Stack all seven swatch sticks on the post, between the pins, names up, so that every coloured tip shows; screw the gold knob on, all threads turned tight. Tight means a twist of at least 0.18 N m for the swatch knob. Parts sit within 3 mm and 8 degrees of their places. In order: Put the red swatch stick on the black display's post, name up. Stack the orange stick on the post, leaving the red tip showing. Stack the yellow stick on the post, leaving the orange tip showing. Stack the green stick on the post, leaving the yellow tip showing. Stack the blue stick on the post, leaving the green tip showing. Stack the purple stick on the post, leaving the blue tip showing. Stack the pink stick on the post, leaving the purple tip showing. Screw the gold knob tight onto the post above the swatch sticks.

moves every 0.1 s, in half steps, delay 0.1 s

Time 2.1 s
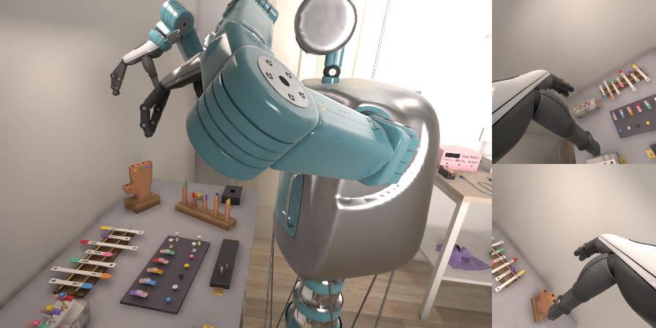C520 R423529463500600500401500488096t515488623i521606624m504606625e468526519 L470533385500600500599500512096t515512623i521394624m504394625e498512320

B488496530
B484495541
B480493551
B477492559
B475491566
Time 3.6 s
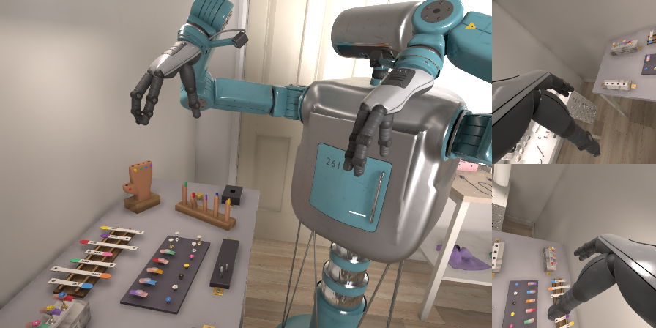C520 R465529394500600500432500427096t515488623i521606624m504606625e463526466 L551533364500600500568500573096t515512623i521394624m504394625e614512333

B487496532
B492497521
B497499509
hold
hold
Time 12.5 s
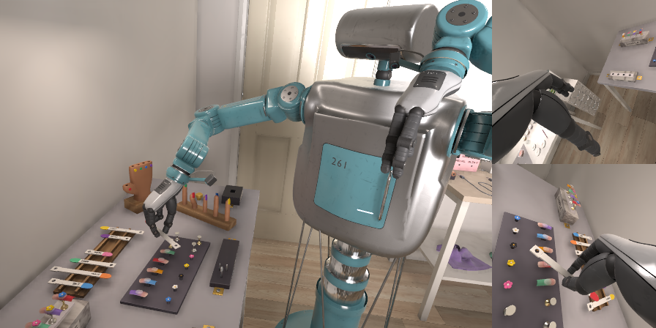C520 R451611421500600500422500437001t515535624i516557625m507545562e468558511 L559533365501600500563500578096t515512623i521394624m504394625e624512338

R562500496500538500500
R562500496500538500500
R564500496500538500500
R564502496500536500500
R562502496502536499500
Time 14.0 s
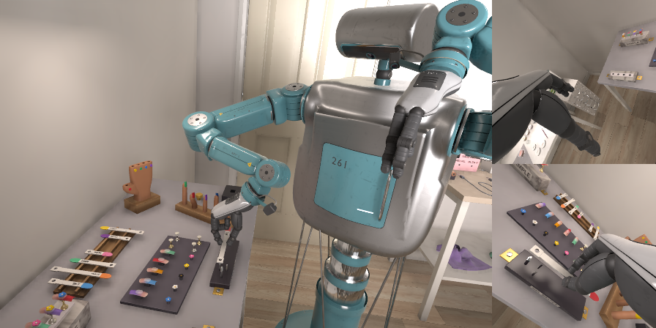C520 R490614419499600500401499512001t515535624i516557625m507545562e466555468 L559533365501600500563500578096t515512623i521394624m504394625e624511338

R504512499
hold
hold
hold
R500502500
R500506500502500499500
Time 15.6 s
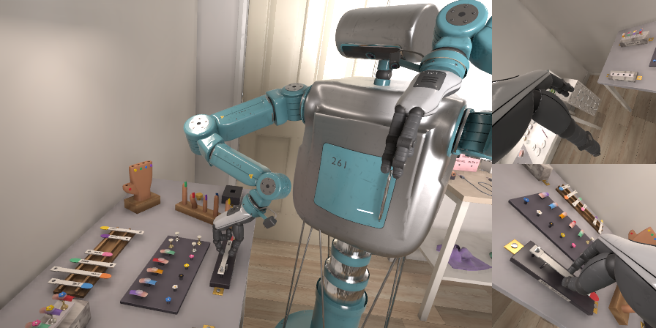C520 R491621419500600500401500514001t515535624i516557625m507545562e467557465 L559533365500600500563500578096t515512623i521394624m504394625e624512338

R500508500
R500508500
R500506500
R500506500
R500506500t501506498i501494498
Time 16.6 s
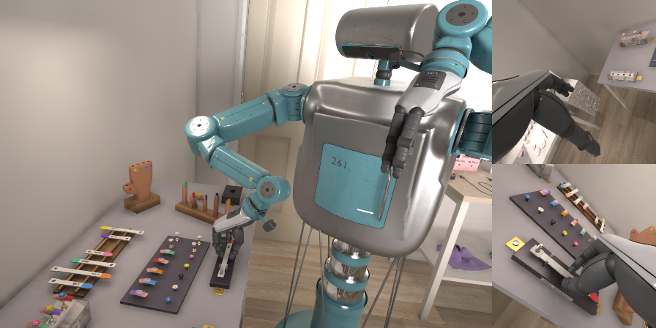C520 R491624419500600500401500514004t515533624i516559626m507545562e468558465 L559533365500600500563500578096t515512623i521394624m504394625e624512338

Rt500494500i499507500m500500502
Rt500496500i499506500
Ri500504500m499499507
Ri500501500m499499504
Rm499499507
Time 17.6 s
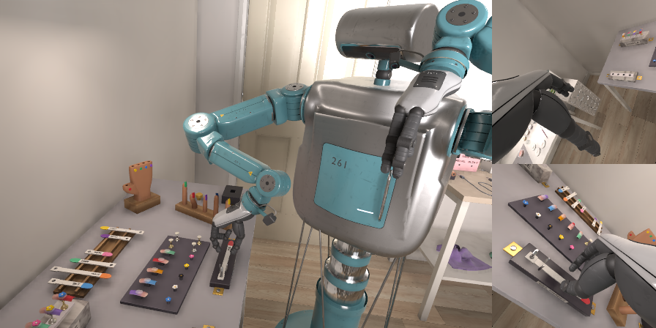C520 R490617419500600500401500512011t515528624i515566626m506544573e466554466 L559533365500600500563500578096t515512623i521394624m504394625e624511338

R449462486506470500500
R437476483508464499500
R433490482509464501500
R432498480507464502500
R434500480507462502500e490470533
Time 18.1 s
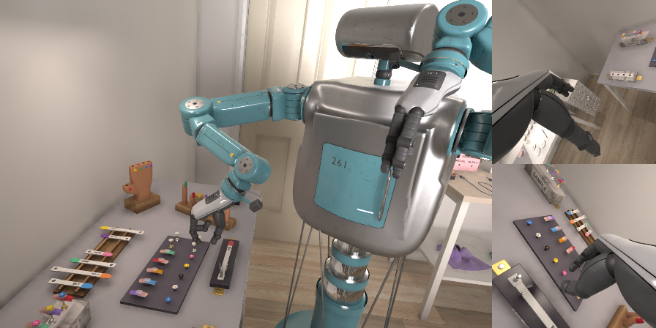C520 R474611414498600507402500482011t515528624i515566626m506543574e462544475 L559533365500600500563500578096t515512623i521394624m504394625e624512338

R435500482507462502500
R435498482507462502500
R433500482508464504500
R433500482506464504500
R435500482506462504500
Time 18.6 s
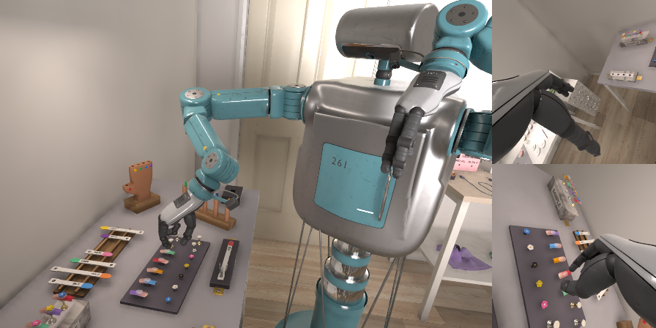C520 R458611410493599513412500453011t515528624i515566626m506543574e460539481 L559533365500600500563500578096t515512623i521394624m504394625e624512338

R435498484506462504500
R435500484506462506500
R435500482506462506500e499488509
R437500481504464507500e499488503
R437500483504464507500e499490498
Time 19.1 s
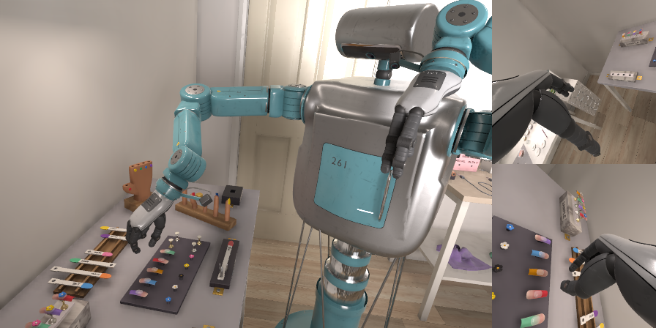C520 R439611404483598514436500423011t515528624i515565626m506543574e460536485 L559533365500600500563500578096t515512623i521394624m504394625e624512338

R435502484504462507500
R435500484504462507500
R435500484504462507500
R435502484503462508500
R435504484503462508500
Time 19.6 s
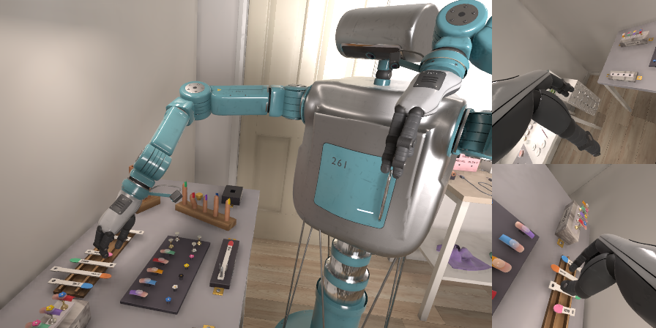C520 R421611400473596510466501406011t515528624i515565626m506543574e460535481 L559533365500600500563500578096t515512623i521394624m504394625e624512338

R438510485503464508500
R444518485501468508500
R456528489500476506500
R475528496499486504500
R491524499
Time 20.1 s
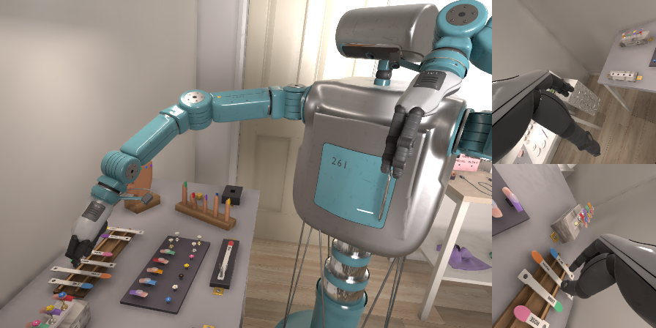C520 R408617396466594504489500401011t515528624i515565626m506543574e461542473 L559533365500600500563500578096t515512623i521394624m504394625e624512338

hold
hold
R500500500
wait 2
R500506500
R500514500
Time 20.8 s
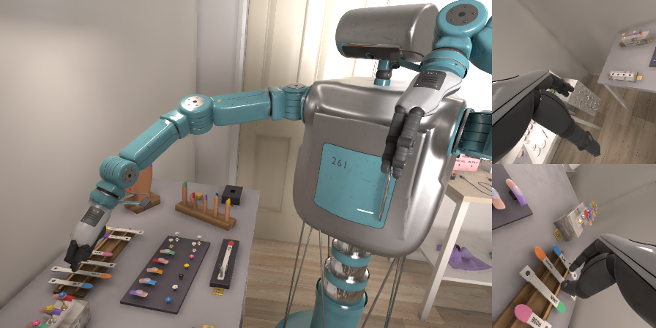C520 R408618396466594503490500401011t515528624i515565626m506543574e462544473 L559533365500600500563500578096t515512623i521394624m504394625e624512338

R500522500
R500528500
R500526500
R502518499
R500508500
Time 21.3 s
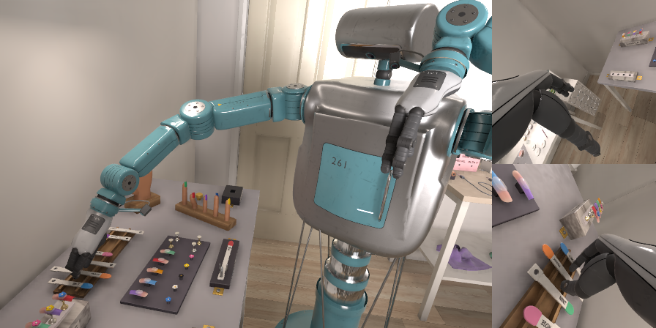C520 R408624396466594503490500401011t515528624i515565626m506543574e463548471 L559533365500600500563500578096t515512623i521394624m504394625e624512338

hold
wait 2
Rt500502500i500497500
Rt501506499i501493499m500500499
Rt500505500i500495500m500500501
Rt500504500i500495500
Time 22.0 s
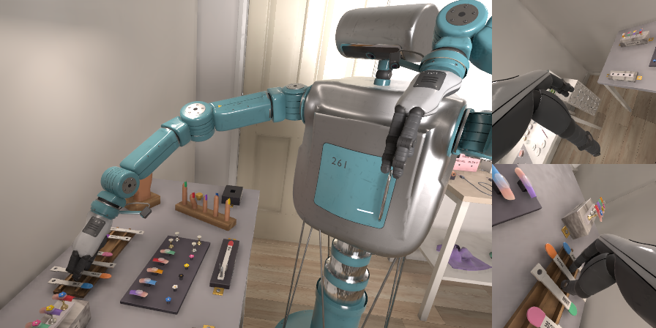C520 R408625396466594503490500401006t515531624i516561625m506543573e463548471 L559533365500600500563500578096t515512623i521394624m504394625e624512338

Rt500503500i500496500m500500501
Rt500503500i501495500
Rt500499500i500499500
Rt500504499i501496499m500500499
Rt500507498i501492497m500500497
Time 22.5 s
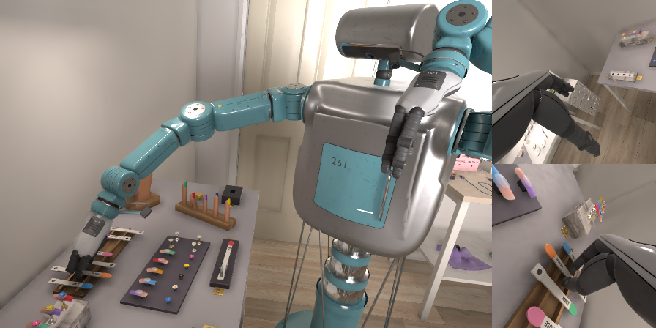C520 R408625396466594503490500401003t515533624i516558626m506543574e463548471 L559533365500600500563500578096t515512623i521394624m504394625e624512338

Ri501493497
Rt501508498i501492498m500500497
Ri501493498m500500497
Rm500500497
Rm500500497
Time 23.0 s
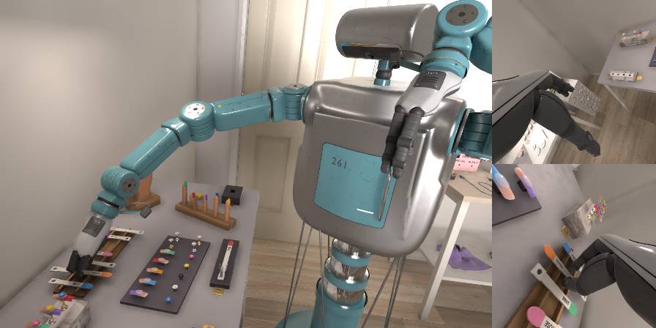C520 R408625396466594503490500401001t515534624i516557626m506544571e463548471 L559533365500600500563500578096t515512623i521394624m504394625e624512338

hold
R500496500m500500497
R500488500
R503472501502498499500e494474506
R506454500502496499500t501508498m500500497
R520446504500490500500
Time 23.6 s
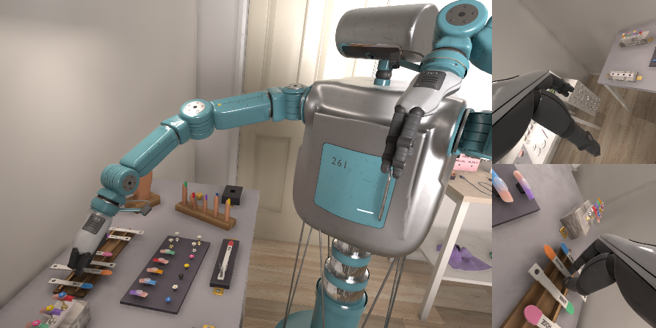C520 R408622397466594504490500400001t515534624i516557626m506544566e462546472 L559533365500600500563500578096t515512623i521394624m504394625e624512338

R544452513500478500500
R563464517500468500500m500501498
R570480519499462498500
R572492520499460498500
R574500520499460498500
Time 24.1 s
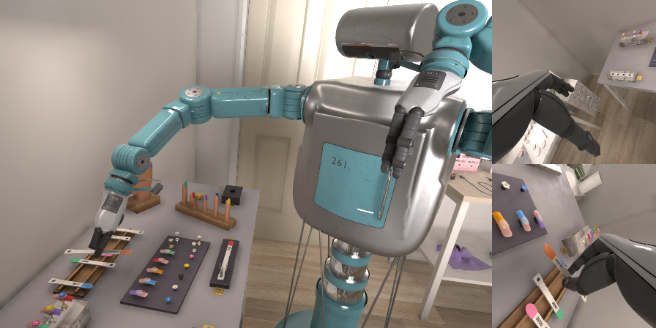C520 R422611400466594495515500401001t515534624i516557626m507545563e460539487 L559533365500600500563500578096t515512623i521394624m504394625e624512338

R574500520500462500500
R574500520502462499500e503500533
R572500520501462497500e503498528
R571500518499460498500e503500527
R571502518499460498500
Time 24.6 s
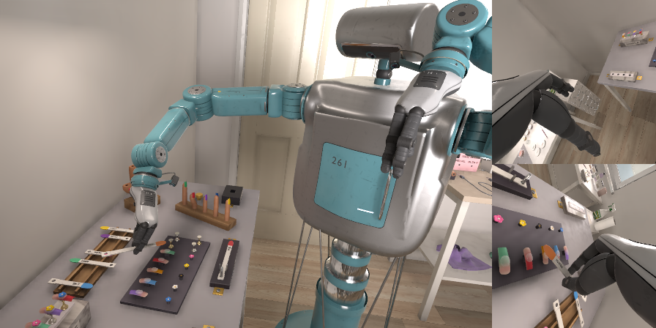C520 R442611405470594484549501413001t515534624i516557626m507545563e460539497 L559533365500600500563500578096t515512623i521394624m504394625e624512338

R571502518499462498500
R572500520500462500500
R574500520500462500500
R571500518502462499500
R571500518501462497500
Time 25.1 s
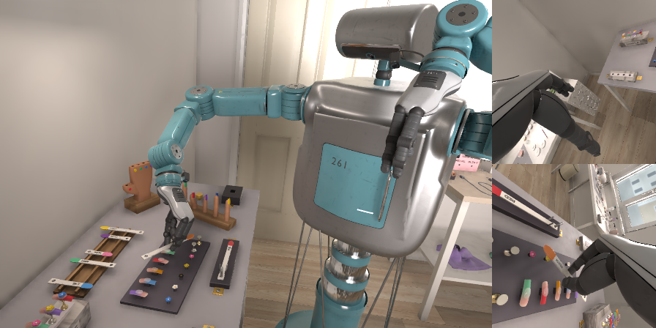C520 R461611410477594474576500435001t515534624i516557626m507545563e461540501 L559533365500600500563500578096t515512623i521394624m504394625e624512338

R570500519499462498500
R570500519500462500500t502508498
R571502518502460499500e498498494
R571504516502460499500e497500486
R565508516499464498500e499504490
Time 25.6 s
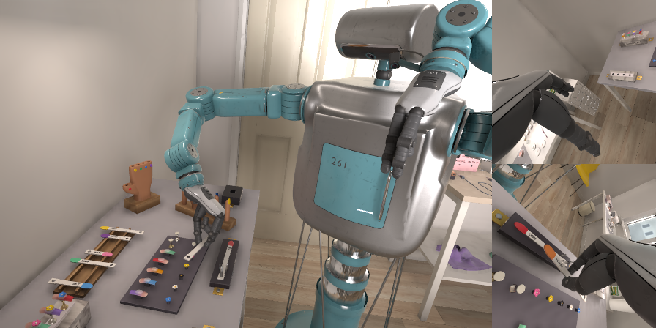C520 R480611415488594468594500466001t516534624i516557626m507545563e461541501 L559533365501600500563500578096t515512623i521394624m504394625e624512338

R556516515499470498500
R542520511500480500500
R523520505502488499500
R509516501
hold
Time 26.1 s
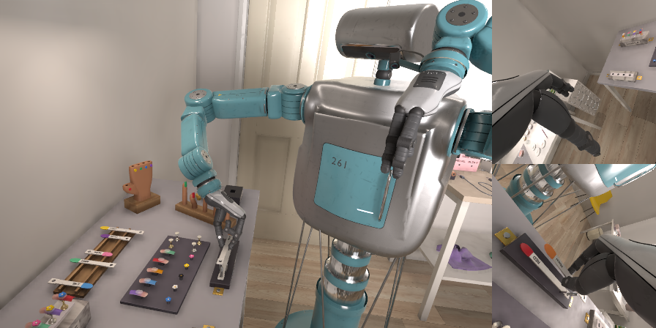C520 R492616417495594467599500486001t516534624i516557626m507545563e461543498 L559533365500600500563500578096t515512623i521394624m504394625e624512338

hold
hold
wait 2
R497500499
hold
hold
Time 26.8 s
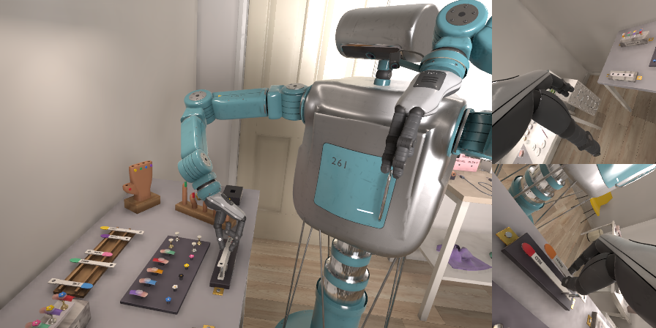C520 R491616417496594467599500486001t516534624i516557626m507545563e461543498 L559533365500600500563500578096t515512623i521394624m504394625e624512338

hold
R499504503498496501500
R499508503498494501500
R499510503499496503500
R500512500
R500512500500500500500
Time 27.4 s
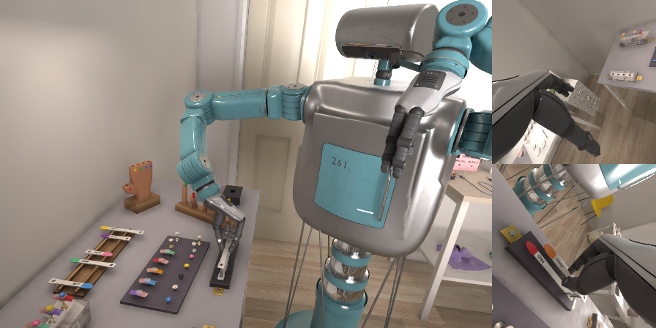C520 R491618418495594466599501489001t516534624i516557626m507545563e461544498 L559533365500600500563500578096t515512623i521394624m504394625e624512338

R500512500
R500512500
R500512500
R500508500
hold
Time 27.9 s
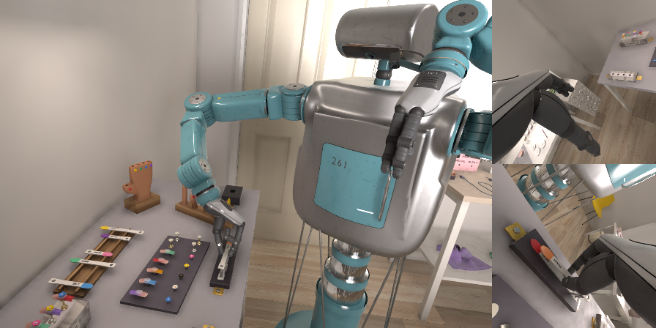C520 R491621418496594466599500489001t516534624i516557626m507545563e461545497 L559533365500600500563500578096t515512623i521394624m504394625e624512338

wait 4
R503500501
hold
hold
hold
R500496500t500509497
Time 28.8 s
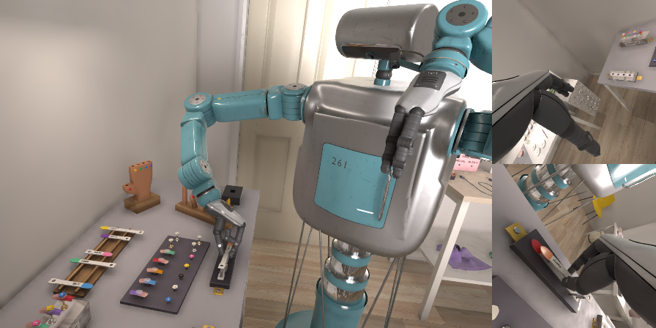C520 R492621418496594466599500489001t516534624i516557626m507545563e461545497 L559533365500600500563500578096t515512623i521394624m504394625e624512338

R499490498
R497484499
R497482499
R499482498
R499486498
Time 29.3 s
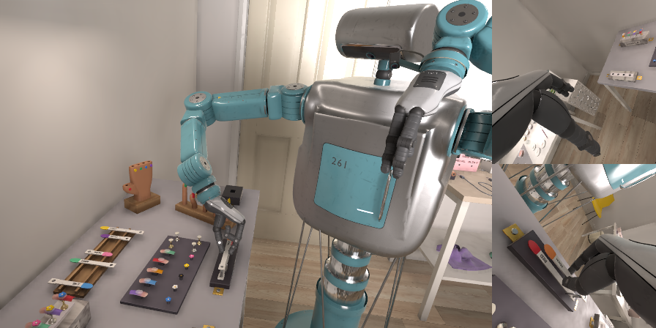C520 R491618418496594466599500489001t515535624i516557626m507545563e461544498 L559533365500600500563500578096t515512623i521394624m504394625e624512338

hold
hold
hold
R501504502499500498500
R501506504
R501510502
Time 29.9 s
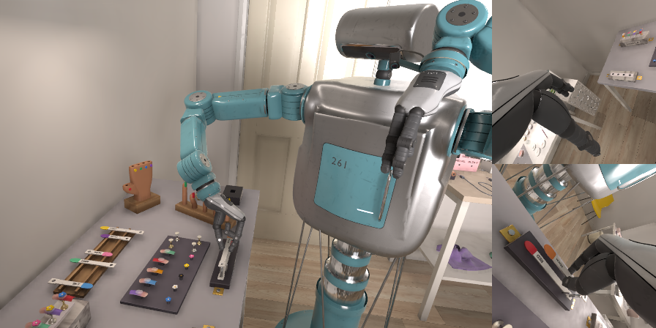C520 R491617417496594466599500489001t515535624i516557626m507545563e461544498 L559533365500600500563500578096t515512623i521394624m504394625e624512338

R500512500
R500512500
R500512500
R500512500
R500512500
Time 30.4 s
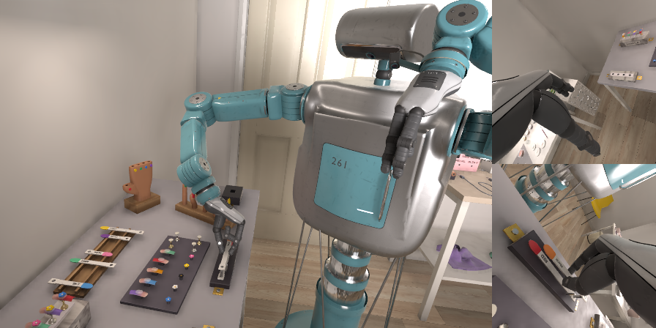C520 R491620418497594465599499489001t515535624i516557626m507545563e462546498 L559533365500600500563500578096t515512623i521394624m504394625e624512338

R500508500
hold
hold
R501496502502500499500
R500490500503500501500e497488497
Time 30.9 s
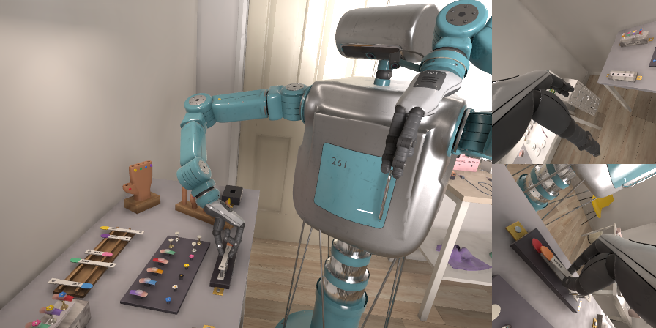C520 R491621418496594466599500489001t515535624i516557626m507545563e462546498 L559533365500600500563500578096t515512623i521394624m504394625e624512338

R500482500
R502480499
R500482500
R500488500
R500494500t502507498
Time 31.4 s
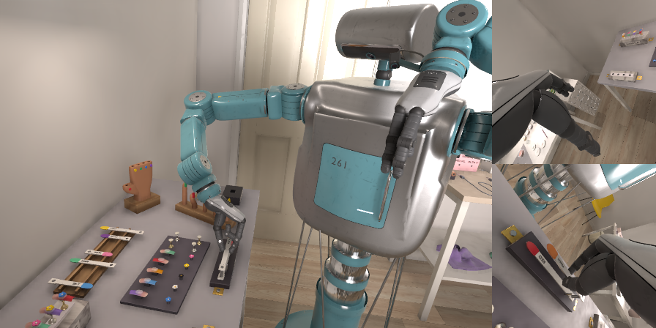C520 R491617418496594466599500489001t515535624i516557626m507545563e461543498 L559533365500600500563500578096t515512623i521394624m504394625e624512338

hold
hold
R499500503496500499500
R499500503490498501500
R499502503488498502500
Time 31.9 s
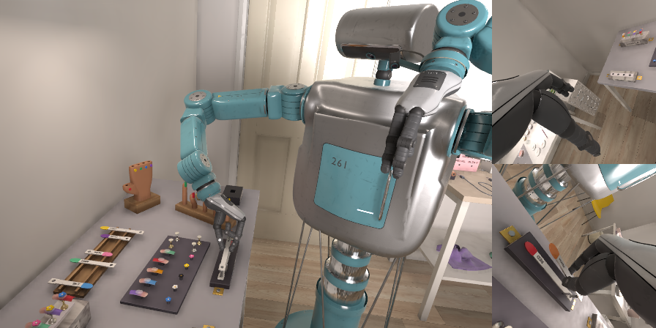C520 R491617418496593464599500489001t515535624i516557626m507545563e461543499 L559533365500600500563500578096t515512623i521394624m504394625e624512338

R501502502487498500500
R501502502487500500500
R501502502490500501500
R501506502494498500500
R500510500
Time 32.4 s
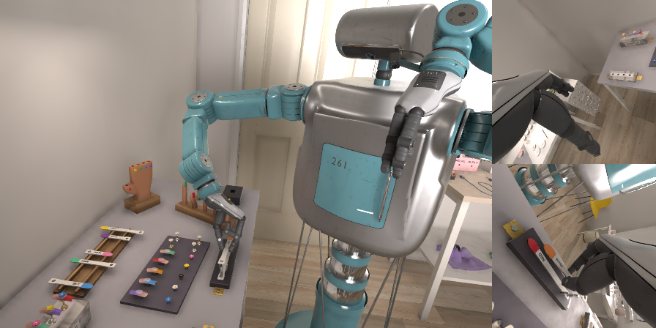C520 R491617418496589455600500490001t516535624i516557626m507545563e462544503 L559533365500600500563500578096t515512623i521394624m504394625e624512338

R500512500498500501500
R500512500
R500512500
R500512500
R500508500
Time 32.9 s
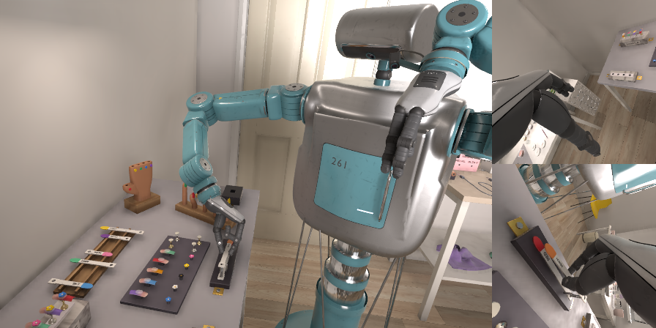C520 R491620418496589454600500490001t516535624i516557626m507545563e462546503 L559533365500600500563500578096t515512623i521394624m504394625e624512338

hold
hold
R500496500
R500492500503500501500
R500484500
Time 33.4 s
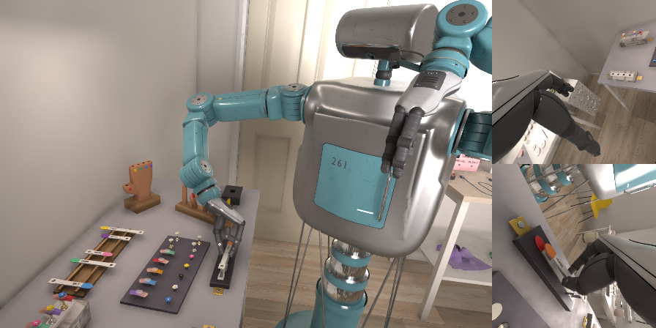C520 R491620418495589454600500490001t516535624i516557626m507545563e462546502 L559533365500600500563500578096t515512623i521394624m504394625e624512338

R502480499
R501482497
R499488498
hold
hold
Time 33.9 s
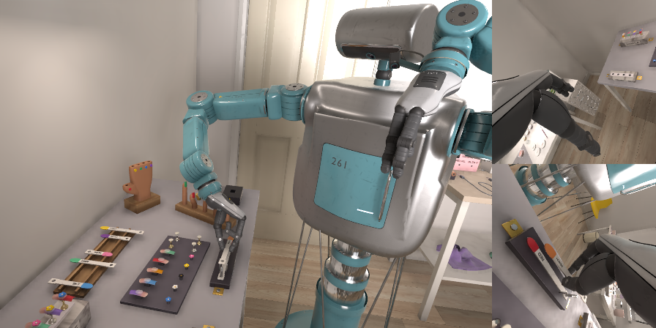C520 R491617418495589455600500490001t516535624i516557626m507545563e462544503 L559533365500600500563500578096t515512623i521394624m504394625e624512338

hold
R500500500504500499500
R500500500508500497500
R499502498510500499500
R499502498510498499500
R499502498512498498500
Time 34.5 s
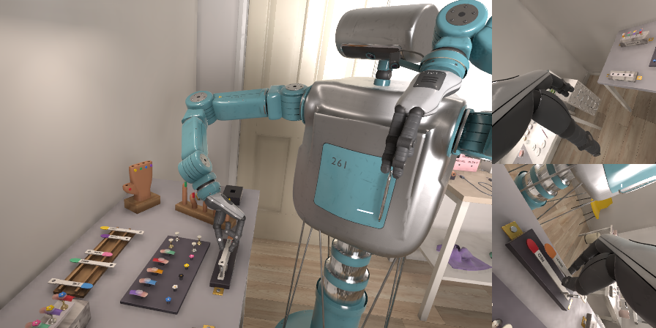C520 R491617418496592460600500491001t516535624i516557626m507545563e462544501 L559533365500600500563500578096t515512623i521394624m504394625e624512338

R499502498512500498500
R500506500e497494484
R500510500
R500512500
R500514500
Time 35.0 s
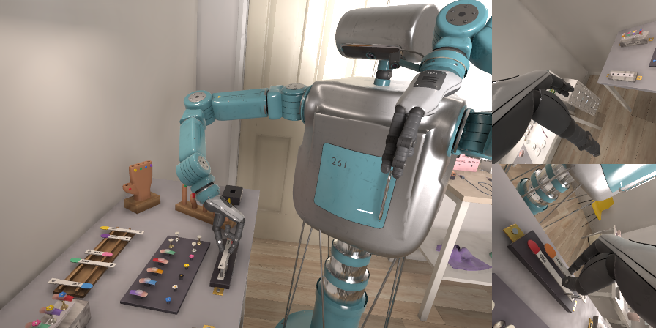C520 R491619418497594466600499491001t516535624i516557626m507545563e461544497 L559533365500600500563500578096t515512623i521394624m504394625e624512338

R500512500
R500512500t499508498
hold
hold
hold
